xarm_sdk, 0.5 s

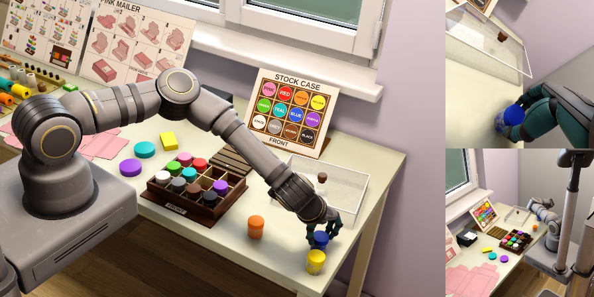R 449 -397 45, 0 0 -100, 94 -34 0, 36, tips 13 15 105, 18 64 106, 3 63 105. Base. Camera -359 -742 894, 64 50 -58, 63 -78 2
arm.set_servo_cartesian([449.3, -397.2, 44.5, 179.8, -0.1, 70.0])
arm.set_gripper_position(382)
arm.move_thumb(12.7, 14.6, 104.7)
arm.move_index(17.8, 64.0, 105.6)
arm.move_middle(3.2, 62.8, 105.4)
base.move(0.0, 0.0, 0.0)

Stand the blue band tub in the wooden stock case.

arm.set_servo_cartesian([447.8, -371.3, 96.8, 179.9, 0.1, 69.3])
arm.set_gripper_position(191)
arm.move_thumb(13.6, 27.4, 102.2)
arm.move_index(17.4, 54.3, 104.0)
arm.move_middle(3.1, 57.0, 103.9)
base.move(-0.1, 0.0, 0.0)
